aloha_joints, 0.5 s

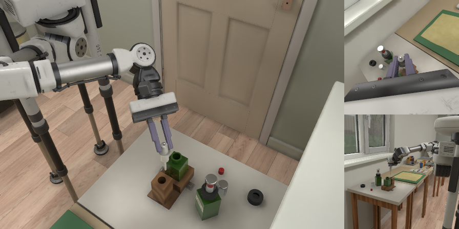R joints 62 108 -82 137 -124 92 103, 718 -16 218, 73 -32 -60, -41 -91 -1, 17. Torso joints 593. Base. Camera 1055 -293 780, -51 47 -72, 68 73 -1
[1.075, 1.892, -1.431, 2.394, -2.163, 1.613, 1.794, 0.15, 0.593, 0.000, 0.000, 0.000]

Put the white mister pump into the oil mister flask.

[0.915, 1.927, -1.416, 2.384, -2.097, 1.724, 1.896, 0.10, 0.593, 0.000, 0.000, 0.000]
